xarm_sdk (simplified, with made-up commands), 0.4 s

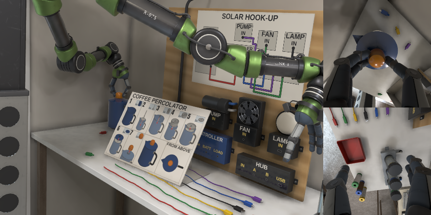R 545 -692 1064, 1 2 -100, 100 4 1, 126, tips 0 -75 146, 12 74 147, -12 74 147. L 611 456 1007, 0 1 -100, 61 -79 -1, 29, tips 0 24 145, 12 -22 146, -12 -22 146. Base. Camera -375 -1248 1382, 59 78 -22, 81 -58 7
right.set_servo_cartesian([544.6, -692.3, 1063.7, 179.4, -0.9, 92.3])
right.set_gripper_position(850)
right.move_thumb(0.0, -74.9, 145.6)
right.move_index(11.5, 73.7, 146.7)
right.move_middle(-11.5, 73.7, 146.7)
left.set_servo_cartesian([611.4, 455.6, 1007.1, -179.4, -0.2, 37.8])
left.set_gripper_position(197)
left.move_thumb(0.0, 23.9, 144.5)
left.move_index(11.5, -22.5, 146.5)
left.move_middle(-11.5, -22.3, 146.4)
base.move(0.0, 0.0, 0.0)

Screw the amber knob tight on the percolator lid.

right.set_servo_cartesian([544.4, -692.0, 1064.1, 179.3, -0.9, 92.2])
right.move_thumb(0.0, -74.8, 145.6)
right.move_index(11.5, 73.6, 146.8)
right.move_middle(-11.5, 73.6, 146.8)
left.set_servo_cartesian([611.3, 456.1, 1007.7, -179.8, 0.3, 15.0])
left.set_gripper_position(221)
left.move_thumb(0.0, 26.7, 144.7)
left.move_index(11.5, -24.6, 146.5)
left.move_middle(-11.5, -24.4, 146.4)
base.move(-0.1, 0.0, 0.0)
